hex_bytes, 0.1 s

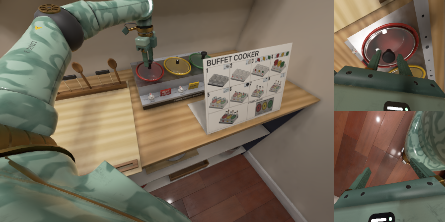R 277 902 -245, -13 97 -22, -87 0 49, 110. L -92 300 576, 0 100 0, 32 0 95, 44. Base. Head 30 50. Camera 1310, 0 77 64, 100 0 0

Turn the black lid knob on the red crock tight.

800800800800800800000800805806800800800F59800800800800800
